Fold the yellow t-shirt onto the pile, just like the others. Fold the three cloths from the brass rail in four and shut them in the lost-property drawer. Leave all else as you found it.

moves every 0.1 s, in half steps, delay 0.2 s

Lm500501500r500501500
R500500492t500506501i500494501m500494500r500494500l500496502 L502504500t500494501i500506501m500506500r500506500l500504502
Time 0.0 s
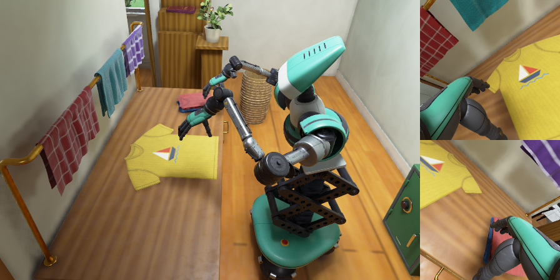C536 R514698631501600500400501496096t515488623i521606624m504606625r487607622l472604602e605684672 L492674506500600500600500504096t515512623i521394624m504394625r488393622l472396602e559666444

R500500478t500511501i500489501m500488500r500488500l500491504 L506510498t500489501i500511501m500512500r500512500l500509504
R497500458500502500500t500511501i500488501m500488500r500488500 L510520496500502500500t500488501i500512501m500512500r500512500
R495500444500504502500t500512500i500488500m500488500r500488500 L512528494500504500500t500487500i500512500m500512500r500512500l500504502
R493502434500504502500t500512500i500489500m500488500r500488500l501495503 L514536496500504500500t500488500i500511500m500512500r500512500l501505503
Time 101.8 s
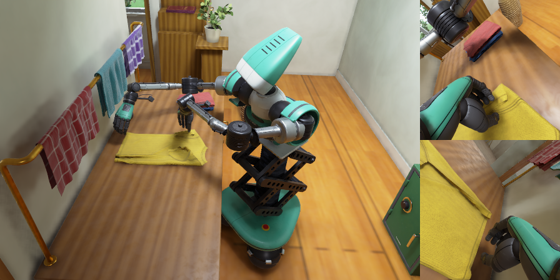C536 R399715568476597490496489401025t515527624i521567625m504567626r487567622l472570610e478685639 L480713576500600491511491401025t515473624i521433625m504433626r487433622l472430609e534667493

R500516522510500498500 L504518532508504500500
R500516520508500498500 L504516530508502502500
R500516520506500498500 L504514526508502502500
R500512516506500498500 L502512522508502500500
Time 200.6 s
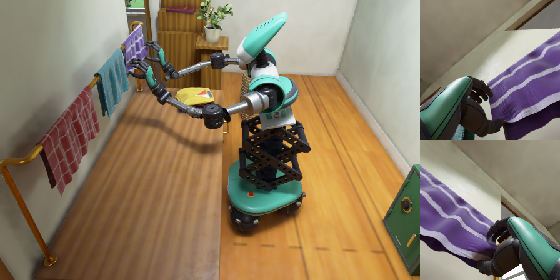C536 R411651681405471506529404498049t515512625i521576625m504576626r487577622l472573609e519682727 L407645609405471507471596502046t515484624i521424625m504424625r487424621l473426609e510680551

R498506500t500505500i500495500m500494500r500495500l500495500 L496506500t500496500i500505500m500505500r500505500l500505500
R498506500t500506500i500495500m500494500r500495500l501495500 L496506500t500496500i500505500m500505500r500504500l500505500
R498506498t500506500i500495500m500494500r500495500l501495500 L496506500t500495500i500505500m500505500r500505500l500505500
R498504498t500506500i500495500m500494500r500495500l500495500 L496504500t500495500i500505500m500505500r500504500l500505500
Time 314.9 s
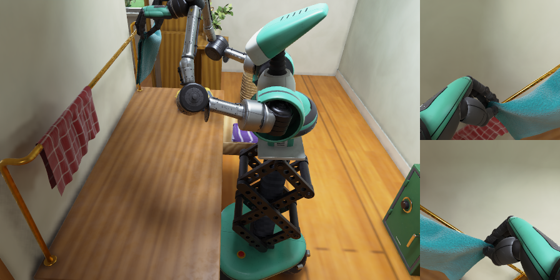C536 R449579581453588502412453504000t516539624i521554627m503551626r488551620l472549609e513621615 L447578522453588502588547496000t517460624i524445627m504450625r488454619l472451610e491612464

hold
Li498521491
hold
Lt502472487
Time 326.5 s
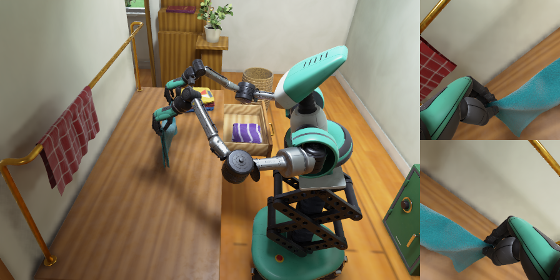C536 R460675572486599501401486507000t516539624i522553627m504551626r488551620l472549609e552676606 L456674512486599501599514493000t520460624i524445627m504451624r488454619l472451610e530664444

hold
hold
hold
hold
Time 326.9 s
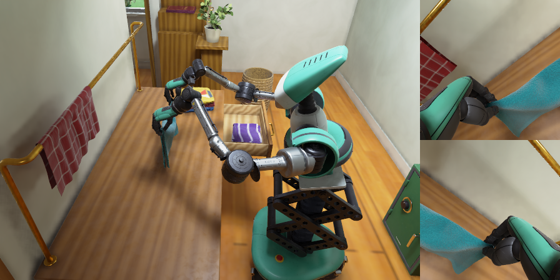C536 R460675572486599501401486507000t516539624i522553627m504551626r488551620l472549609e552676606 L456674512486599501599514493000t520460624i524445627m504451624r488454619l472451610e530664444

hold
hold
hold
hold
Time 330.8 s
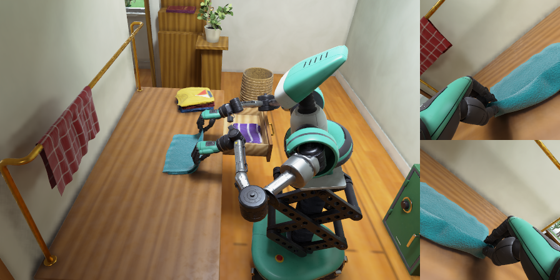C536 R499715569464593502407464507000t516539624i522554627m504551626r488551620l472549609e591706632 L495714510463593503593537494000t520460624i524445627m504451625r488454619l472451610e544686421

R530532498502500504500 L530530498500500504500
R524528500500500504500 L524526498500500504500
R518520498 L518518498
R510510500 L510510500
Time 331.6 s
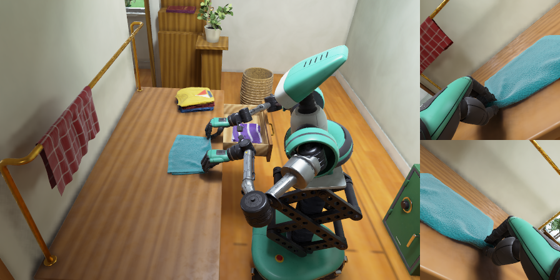C536 R508724569460592503409460506000t516539624i522554627m504551626r488551620l472549609e599707634 L503722509460591503591541494000t520460624i524444627m504451625r488454619l472451610e546689420

R504498500t500510495i499495497m500503498r499509502l498509501 L504498500t497491496i497506497m500495500r499489502l498489501
R506498500t498491500i497510500m500513500r500511501l499519501 L506498500t495510500i496491499m500483501r500484502l498482501
R506498500t497484501i495516500m499517501r500514501l500520500 L506500500t495516501i497487499m500485501r500483501l500482500
R506498500t499482501i498516499m500515499r500512500 L506500500t496518501i498485499m500486500l501490499
R506500500t500490500i498509499m500507499l501506499 L506500500t499510501i499492499m500492500r500492500l502494499
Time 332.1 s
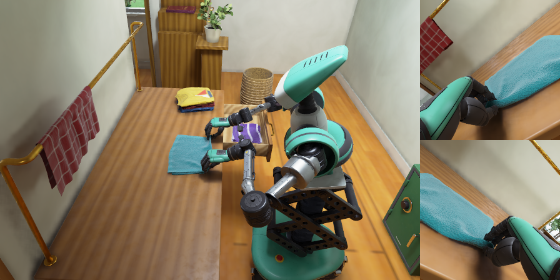C536 R508723569460592502409460506008t515536623i523559626m504560626r488561621l471563610e599707635 L504722509460591503591541494009t517464623i522440626m504440625r488441621l470437611e546689420

R506500500t500497500i499503499 L506498500t500503500i499498499l501496499
L506498500i500501500m500499500
R504498500t500501500i500499500m500499500 L506498498r500499500
R506498500 L506500498
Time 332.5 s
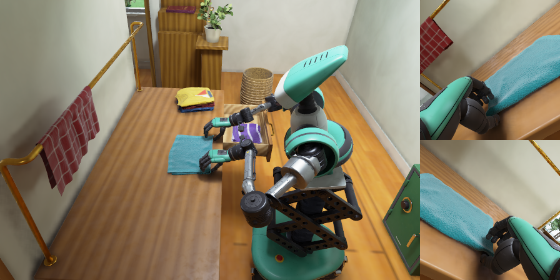C536 R509724569460592502409460506033t515523624i521571625m504571625r488570621l472572609e600707635 L505722509460591503591541494032t515477624i521429625m504430625r488430622l472428609e546690420

R506498500
R506500500 L504500500
hold
hold
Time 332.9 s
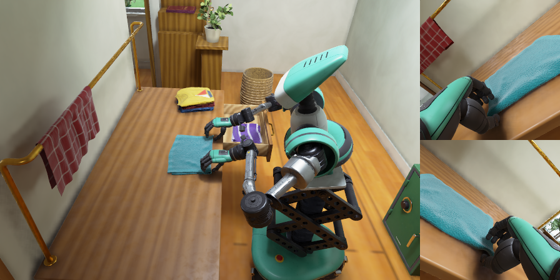C536 R510723569460592502409460506031t515524624i521570625m504570625r488571621l472572609e601706635 L506722509460591503591541494032t515477624i521430625m504430625r488430622l472428609e546690420

hold
R506492502500500498500e496490506 L508492498500500498500
R512482504500500494500 L512482494500500494500
R508470508500500490500 L508470492500500490500
R502462508500500486500 L500462490498500486500
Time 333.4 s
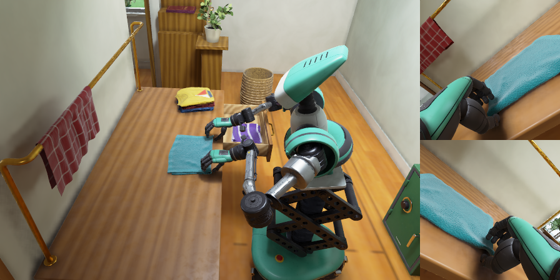C536 R511723569461592503408461506031t515524624i521570625m504570625r488571621l472572609e600705636 L507721509461592503592540494032t515477624i521430625m504430625r488430622l472428609e546689419

R498458508500500484500 L498458492498500484500e494470496
R496456506498500484500 L496456492500500484500e494468498
R496460506498500486500 L494460494500500486500
R498470504500500490500 L494470496500500490500
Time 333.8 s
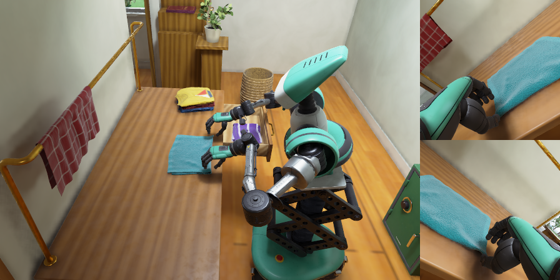C536 R512715571470595502405470506031t515524624i521570625m504570625r488571621l472572609e595702636 L508714507470595502595530493032t515477624i521430625m504430625r488430622l472428609e545684418

R498482502500500494500 L498482498500500494500
R500492500
hold
hold
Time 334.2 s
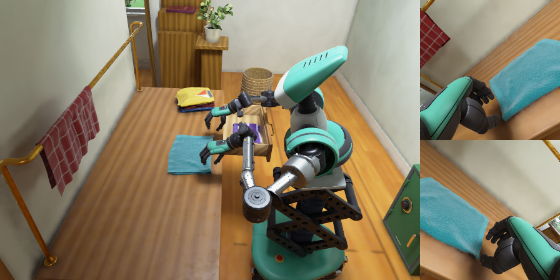C536 R512710571476597501403476506031t515524624i521570625m504570625r488571621l472572609e592701635 L507709506476597502597524493032t515477624i521430625m504430625r488430622l472428609e545682418

R500498500502494500500t500497500i500503500m500503500r500503500l500504500 L492498500498506500500t500503500i500497500m500497500r500497500l500497500
R500496496502486498500t500495500i500505500m500505500r500505500l500506500 L482498502498512498500t500505500i500495500m500495500r500495500l500495500
R498496494502478496500m500505500 L472496504498520496500r500495500
R498494492500474494500 L466496506498528494500
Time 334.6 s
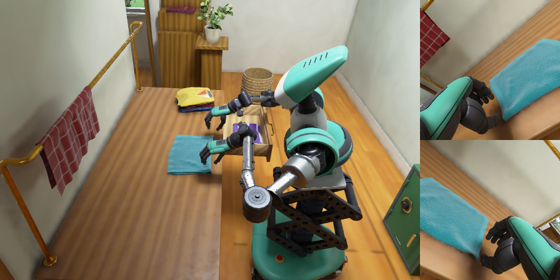C536 R512710571477597502403477504034t515522624i521571625m504571625r488572621l472574609e592700636 L506709506476597502597524490035t515478624i521428625m504429625r488428622l472426609e545681418

R498494490502470492500i500501500 L460494507498532494500m500499500
R496494486502466492500 L458496509500534494500
R496496486502464492500 L460496511500534494500
R496498484502464492500 L460496513498534494500
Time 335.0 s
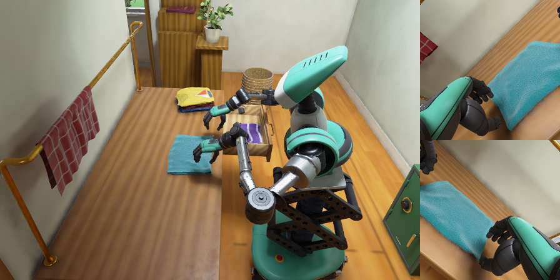C536 R512709569481598499403481485041t515519624i521575625m504575625r488576621l472578609e592698637 L499708508481598504594519472041t515481624i521425625m504425625r488424622l472423609e548680415

R496498484502464494500 L460498515498534494500
R494498482502464494500 L460500517498536494500
R494500482502466492500 L462498519498536494500e486494514
R494500480502466492500 L464498519498534496500e482494518
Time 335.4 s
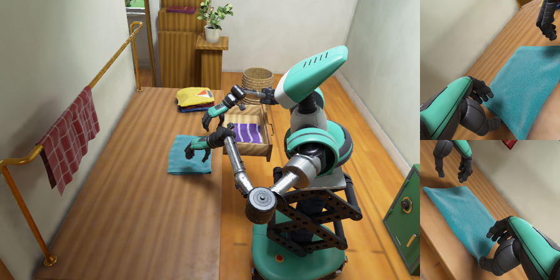C536 R511709566487599496409486460041t515519624i521575625m504575625r488576621l472578609e590698636 L491708511487599506585514449042t515481624i521425625m504425625r488424622l472423609e546680416

R494500480502464494500 L466498518498534496500e480496520
R494500478502464496500 L468502520498534496500
R494500476504464498500 L468500524498534498500
R494502476504464498500 L468502526498534500500
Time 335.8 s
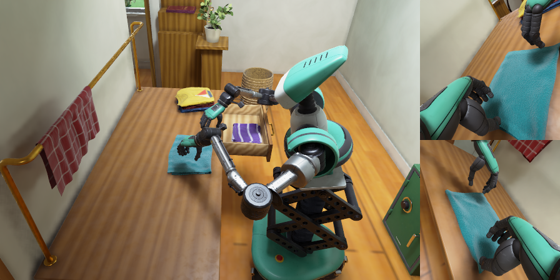C536 R510709562493600495422491438041t515519624i521575625m504575625r488576621l472578609e585698633 L485708515493600507570510429042t515481624i521425625m504425625r488424622l472423609e542679421

R494506474504464498500 L470506528496534500500
R492506472502464498500 L470506530496534500500
R490508470502464498500 L470510534496532498500
R490510470504464498500 L471510536496532498500
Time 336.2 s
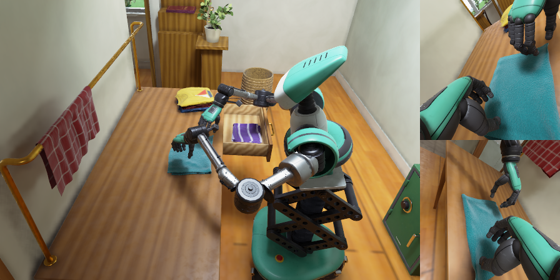C536 R508710557496600496440494420041t515519624i521575625m504575625r488576621l472578609e578699629 L478708520496600506551507414042t515481624i521425625m504425625r488424622l472423609e537680429

R490512468504466498500 L473510538496534500500
R490512466504466498500 L475510540496534500500
R489514464502464498500e466494466 L475512542496534500500
R489514464502464498500 L475514544496534500500
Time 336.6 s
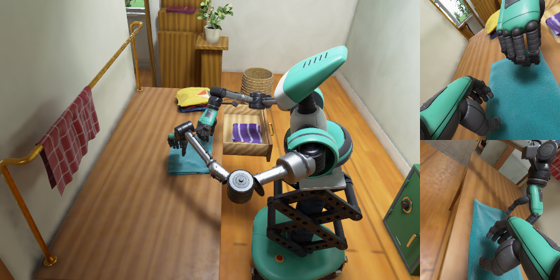C536 R506712551498600498461497408041t515519624i521575625m504575625r488576621l472578609e571699622 L473711528498600504529504405042t515481624i521425625m504425625r488424622l472423609e531681442

R490514466502466500500 L477514542496532500500
R490514468504470500500 L481514540498528500500
R492510474502476500500 L484510532498522500500
R494508480502482500500 L490506524498516500500
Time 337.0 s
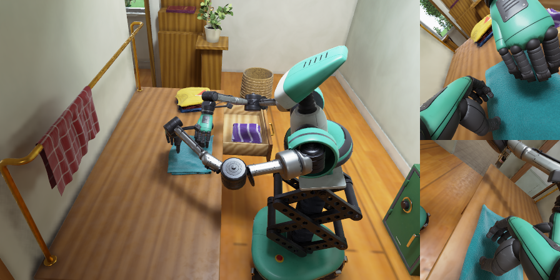C536 R504715544500600499486499401041t515519624i521575625m504575625r488576621l472578609e564698615 L468714537500600501506501400042t515481624i521425625m504425625r488424622l472423609e527680459

R498504488500490500500 L496502514498510500500
R500500496
L500500500
hold
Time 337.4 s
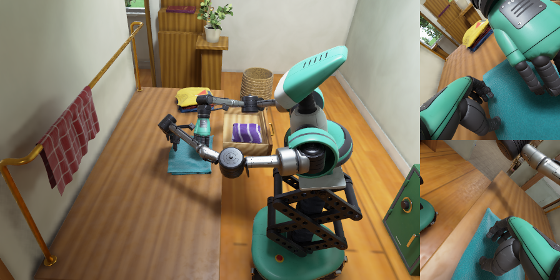C536 R502716540500600500497500400041t515519624i521575625m504575625r488576621l472578609e561698611 L466715541501600500496500400042t515481624i521425625m504425625r488424622l472423609e527678467

R500502500 L502502500
R502514496 L504514500
R506528494 L508528500
R508534494 L508536500
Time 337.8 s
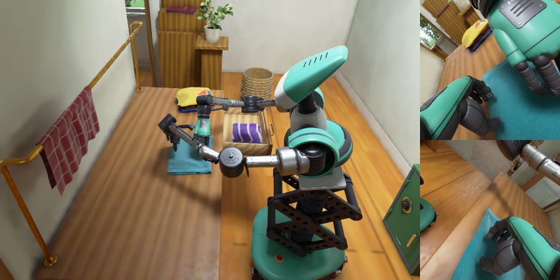C536 R502717540500600500496500400041t515519624i521575625m504575625r488576621l472578609e562698611 L466716541500600500496500400042t515481624i521425625m504425625r488424622l472423609e527679466

R506532496 L506532500
R504528498 L504526500
R502522498 L502522500
R500516500 L502516500
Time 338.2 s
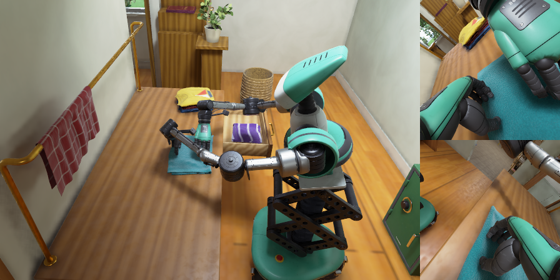C536 R504724539500600500496500400041t515519624i521575625m504575625r488576621l472578609e563701612 L468723541500600500496500400042t515481624i521425625m504425625r488424622l472423609e527683465

R500512500 L502514500e500500498
R500512500
hold
Rm500501501 Lm501499501
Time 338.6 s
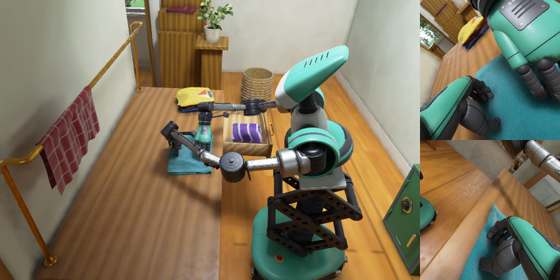C536 R504725539499600499496499400041t514518624i521574625m504575625r488576621l472578609e564702611 L468724541500600501496501400041t514482624i521425625m504426625r488424622l472423609e528682465

Ri501502500
Rt501501501i501502501 Lm500498501
L500510500t502499500m500498501
L500508500
Rt501501500 L500506500
Rm500502501 Lt502499501
Ri501503500 Li501499501m500498501
hold
Lm500497501
R502508500
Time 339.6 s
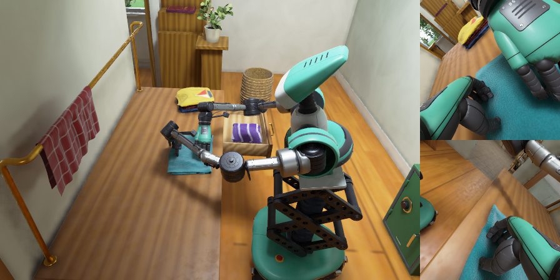C536 R504725539499600500496500400041t515518625i521575625m504575625r488576621l472578609e564702612 L468723541500600500496500400041t515481625i521425626m504425625r488424622l472423609e527682465

R502506500 Li500498500
Lt502500500
R500506500 L500508500
Rt502501499 Li500499500
hold
Rt501504499i500499500m500498500r500498500l500497500 Lt501496500i500503500m500502501r500503500l500503500
Rt500504500i500496500m500495500r500496500l500495500 Lt500494500i500506500m500505500r500505500l500506500
Ri500496500m500495500r500496500l500495500 Lm500506500r500505500
Rt500503501i500495500m500495500r500496500l500495500 Lt500494500i500507500m500506500r500505500l501506500
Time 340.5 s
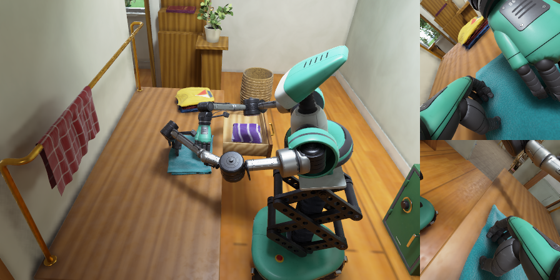C536 R504725539499600499496499400038t516521624i521574625m504574625r488574621l472575609e564702611 L468723542500600501496501400037t515479625i521427626m504427626r488427622l472426609e527682465

Rt500503500i500496500m500495500r500496500l500495500 Lt500494500i500507500m500506500r500505500l501505500
Rt500504500i500496500m500495500r500496500l500495500 Lt500493500i500507500m500506500r500505500l500505500
Rt500505500i500495500m500495500r500496500l500495500 Lt500493499i500508499m500506499r500505500l500505500
Rm500495500r500496500l500495500 Lt500492499i500508499m500506499r500505500l500505500
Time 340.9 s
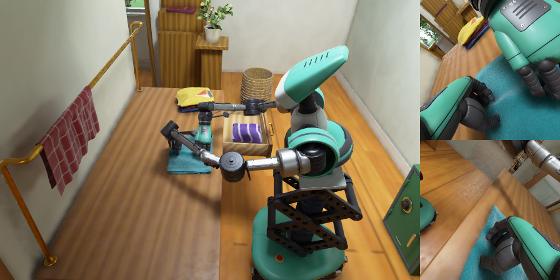C536 R504725539499600499496499400031t515523624i521569625m504568626r488568621l472569609e564702611 L468723542500600501496501400026t515475625i521433626m504434626r488433622l473433609e528682465

Rt500505500i500495500m500494500r500496500l500495500 Lt500492499i500508499m500506500r500505500l500505500
Rt500505500i500495500m500494500r500496500l500495500 Li500507499r500505500l500505500
Rt500506500i500495500m500494500r500496500l500495500 Lt501494499i500507499m500505500r500505500l500505500
Rt500506500i500495500m500494500r500496500l500495500 Lt501495500i500506500m500505500r500505500l500505500
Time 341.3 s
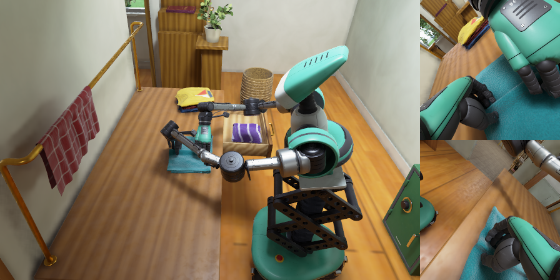C536 R504725539499600500496499400021t515527625i521563625m504562626r488563621l472562609e564702611 L468723542500600500496500400013t514468625i521441626m504440626r488440622l472439609e527682465

Rt500506500i500495500m500494500r500496500l500495500 Lt501495500i499506500m500506500r500505500l500505500
Rt500507499i500495500m500494499r500496500l501495500 Lt501499499i499507499m500506499r500505500l500505500
Rt500506499i500494500m500493499r500496500l501495500 Lt501499499i500509498m500507499r500505500l500505500
Rt500503499i500493499m500493499r500496500l500495500 Li500504499m500507499r500506500l500505500
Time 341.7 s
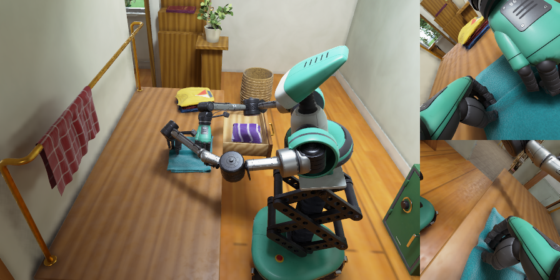C536 R504725539499600500496500400013t515530625i521559626m504557626r488558621l472556609e564702611 L468723542500600501496501400009t514468625i521444627m504444626r488446622l472446609e528682465

Ri500492499m500498499r500496500l500495500 L498510496m500506499r500506500
Rt501506499i500496499m500497499r500494500 Lt501496499i499503499m500502499
Rt502517495i500492496m500495497r500493500 Lt502485496i499509497m500504498
Rt503528490i499486494m500492496 Lt503474491i499515494m501507496
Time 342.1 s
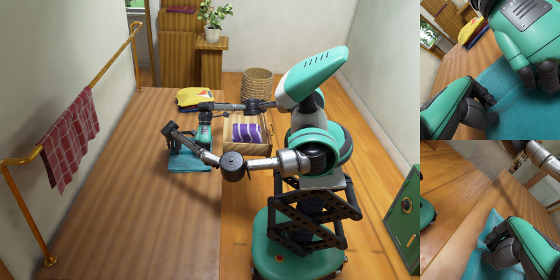C536 R504725539499600499496499400011t515529625i521555627m504555626r488553622l472550609e564702611 L468723542500600501496501400008t515470625i521446626m504448626r488453622l472450609e528682465

Rt504534486i499482492m501490495 Lt504467487i498519492m501509495
hold
Lt503469487m500509495
Ri493485493m500490495 Lt504468486i497518492m500510495
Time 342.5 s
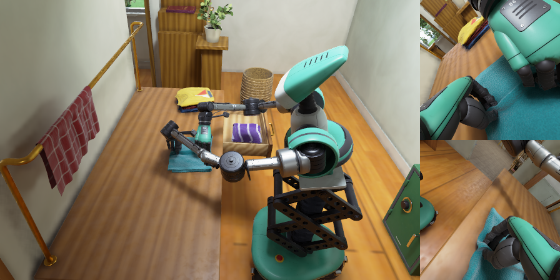C536 R503725539499600500496500400003t515535624i526553625m505554626r487549622l473549609e564702611 L468723542500600500496500400003t515467624i522449626m504448626r488453622l472451609e527682465

hold
Rm500489495r500498500 Lm502510496
Ri500483493 Li498519491
Lt505468486m502510495
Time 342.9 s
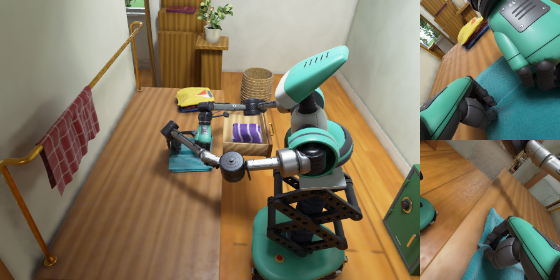C536 R504725539499600500496500400003t513536624i519554625m504554626r487549622l473549609e564702611 L468723541500600500496500400002t514466624i520449626m503449626r488453622l472451609e528682465

R500508502502500498500t505529487
hold
Rt503530487i493487494
hold
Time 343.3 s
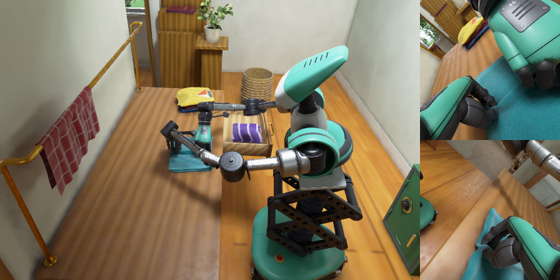C536 R503725539499600500496500400002t515536624i527551625m505554626r487548623l473549609e564702611 L468723541500600500496500400002t515467624i522450626m504449626r488453622l472451609e527682465

Ri494486494
Ri496484493
hold
hold
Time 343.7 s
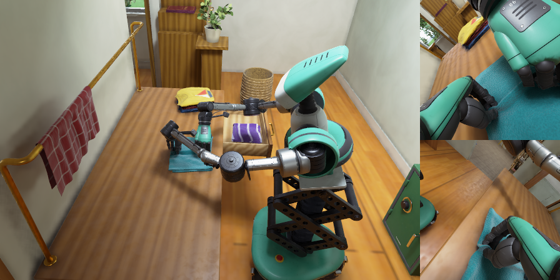C536 R503725539499600500496500400002t515536624i525552625m504554626r487548623l473549609e564702611 L468723541500600500496500400002t515467624i522450626m504449626r488453622l472451609e527682465

Ri493486494m500488495
hold
Rt504530487
R500506500t504531487i495485493
R500502502 L498504498
R500496502t504531486 L498498498
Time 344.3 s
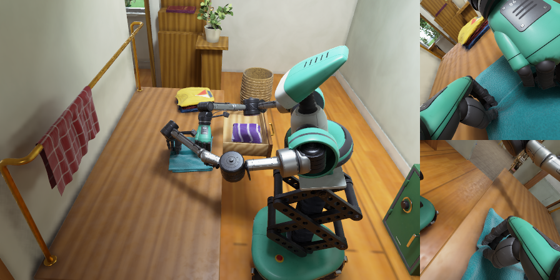C536 R504725539500600500496500400001t514536624i526551626m504553626r487548623l473549609e564702611 L468723541500600500496500400002t515467624i522450626m504449626r488453622l472451609e527682465

R502488502t504532486 L498490498
R502478500m501488494 L500480498
R502468500 L500470500
R502462498 L500462500
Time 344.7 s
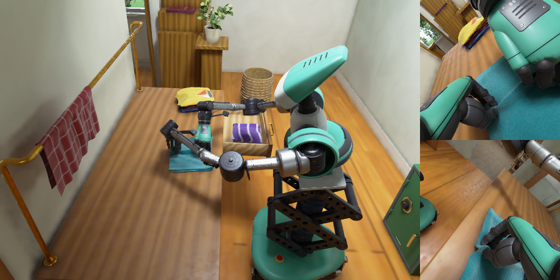C536 R503722539500600500496500400001t515536625i527550625m504553627r487548623l473549609e563701611 L468721541500600500496500400001t515466624i522450626m504449626r488453622l472451609e527681465

R502460500 L500460500
R502464500 L500462500
R500476500 L500476500
hold
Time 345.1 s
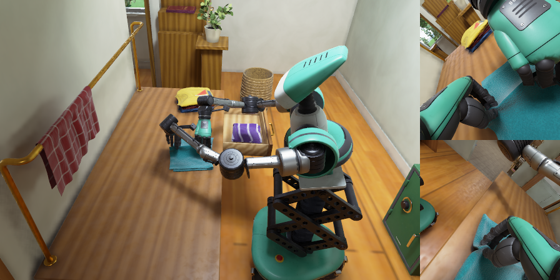C536 R504715539500600500496500400001t515536625i528550625m504553627r487548623l473549609e561698611 L468714541500600500496500400001t515466624i523450626m504449626r488453622l472451609e527678465

hold
hold
R502490500 L500490500
R502478500 L500478500
R502464500 L500462500
